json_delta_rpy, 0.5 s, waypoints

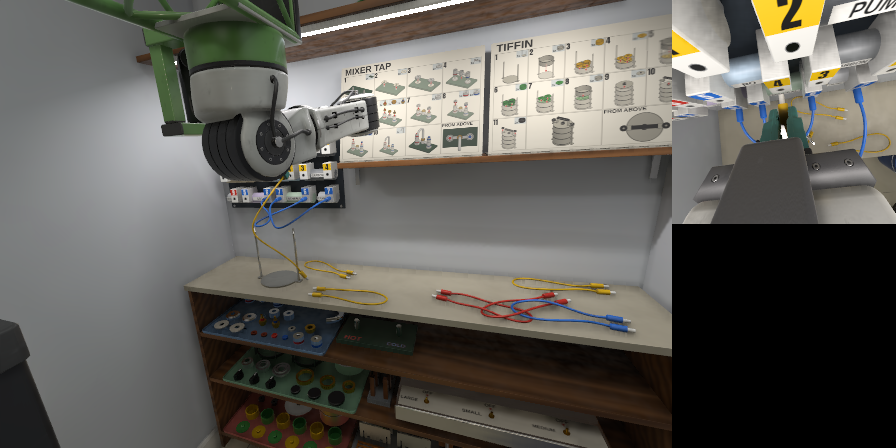R 876 258 379, 60 0 -80, -1 -100 0, 14. Base. Camera -94 -295 476, 90 34 -26, 34 -94 -7

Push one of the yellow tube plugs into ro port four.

{"arm": {"position": {"x": 9.0, "y": -0.3, "z": 2.0}, "grip": 0.00}}
